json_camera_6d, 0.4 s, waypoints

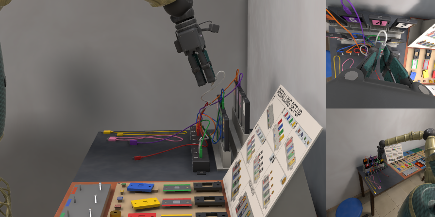R 123 -89 1568, 35 92 15, -23 24 -94, 10. Base. Camera 521, -3 -97 -23
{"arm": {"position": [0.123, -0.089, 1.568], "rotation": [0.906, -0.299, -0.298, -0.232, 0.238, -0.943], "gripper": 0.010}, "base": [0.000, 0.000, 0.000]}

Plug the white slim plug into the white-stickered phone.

{"arm": {"position": [0.159, -0.087, 1.518], "rotation": [0.789, -0.567, -0.236, -0.118, 0.237, -0.964], "gripper": 0.000}, "base": [0.000, 0.000, 0.000]}
